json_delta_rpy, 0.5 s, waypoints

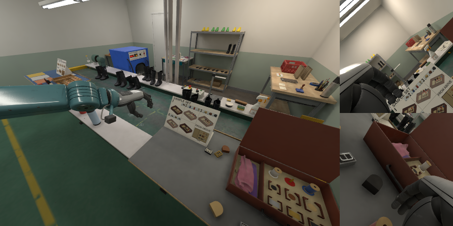R 61 -483 81, 3 -1 -100, 97 -23 3, 49, tips 15 15 124, 21 79 126, 4 79 125. L 500 108 474, 31 -28 -91, -66 62 -42, 41, tips 15 -19 124, 21 -75 125, 4 -75 125. Base. Head 0 37. Camera 102 0 761, 80 0 -60, 0 -100 0

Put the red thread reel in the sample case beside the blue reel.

{"right": {"position": {"x": 0.0, "y": 0.0, "z": -14.0}, "rotation": {"roll": -0.1, "pitch": 0.1, "yaw": -0.8}, "thumb": {"thumb_x": 0.1, "thumb_y": -0.3, "thumb_z": 0.0}, "index": {"index_x": 0.0, "index_y": 0.2, "index_z": 0.0}}, "left": {"position": {"x": -0.5, "y": 0.2, "z": 0.5}, "thumb": {"thumb_x": 0.2, "thumb_y": -0.6, "thumb_z": 0.0}, "index": {"index_x": -0.1, "index_y": 0.5, "index_z": 0.0}, "middle": {"middle_x": 0.0, "middle_y": -0.1, "middle_z": 0.0}}, "base": {"forward": 0.4, "left": -0.4, "turn_left": 0.0}, "head": {"pan": 0.1, "tilt": 0.0}}
